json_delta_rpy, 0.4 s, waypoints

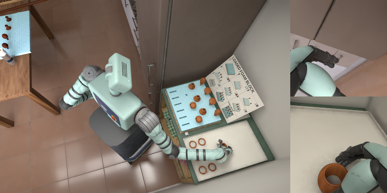R 344 -673 859, 38 39 -84, 49 -86 -18, 67, tips 13 -1 105, 20 79 105, 5 79 106. L 82 383 693, 17 29 -94, -98 8 -16, 81, tips 13 10 103, 18 -89 104, 3 -90 105. Base. Camera -176 -468 2216, 28 31 -91, 70 -71 -3

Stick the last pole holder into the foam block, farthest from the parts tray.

{"right": {"position": {"x": 1.7, "y": -3.1, "z": 19.7}, "thumb": {"thumb_x": 0.0, "thumb_y": 0.4, "thumb_z": 0.0}, "index": {"index_x": 0.0, "index_y": 0.3, "index_z": 0.0}, "middle": {"middle_x": -0.1, "middle_y": 0.3, "middle_z": 0.0}}, "left": {"position": {"x": -0.1, "y": -0.1, "z": 0.1}}, "base": {"forward": 0.0, "left": -0.1, "turn_left": 0.0}}
